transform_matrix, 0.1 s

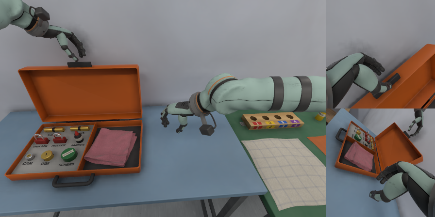R 496 -60 140, 8 11 -99, 56 82 13, 30, tips 13 18 105, 18 61 105, 3 61 105. L 706 249 291, -6 -37 -93, -99 17 0, 30, tips 13 -18 104, 18 -61 105, 3 -61 106. Base. Camera 167 -6 493, 76 -6 -64, -6 -100 1
right matrix: -0.822 0.563 0.078 0.496 0.569 0.815 0.110 -0.060 -0.001 0.135 -0.991 0.140; gripper: 0.030; thumb: 0.013 0.018 0.105; index: 0.018 0.061 0.105; middle: 0.003 0.061 0.105
left matrix: -0.157 -0.986 -0.062 0.706 -0.915 0.169 -0.367 0.249 0.372 0.000 -0.928 0.291; gripper: 0.030; thumb: 0.013 -0.018 0.104; index: 0.018 -0.061 0.105; middle: 0.003 -0.061 0.106
base: 0.000 0.000 0.000

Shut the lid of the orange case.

right matrix: -0.823 0.563 0.078 0.494 0.569 0.815 0.110 -0.059 -0.002 0.135 -0.991 0.140; thumb: 0.013 0.019 0.105
left matrix: -0.161 -0.985 -0.057 0.706 -0.914 0.171 -0.369 0.250 0.373 -0.007 -0.928 0.290; gripper: 0.031; index: 0.018 -0.060 0.105; middle: 0.004 -0.061 0.106
